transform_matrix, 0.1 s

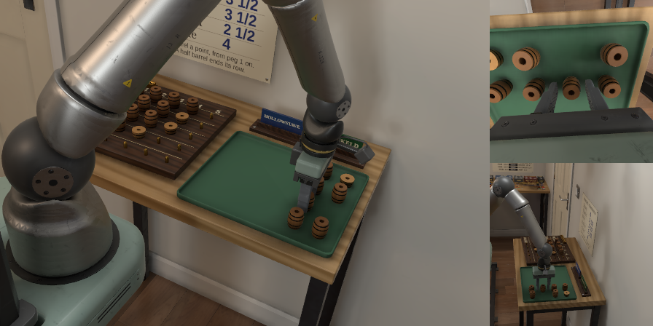R 416 -269 889, 0 0 -100, -100 -4 0, 46. Base. Camera -352 -443 1526, 75 31 -59, 44 -89 9
matrix: 0.045 -0.999 -0.003 0.416 -0.999 -0.045 0.002 -0.269 -0.002 0.003 -1.000 0.889; gripper: 0.046
base: 0.000 0.000 0.000

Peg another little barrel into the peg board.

matrix: 0.044 -0.999 -0.002 0.416 -0.999 -0.044 0.001 -0.269 -0.001 0.002 -1.000 0.885
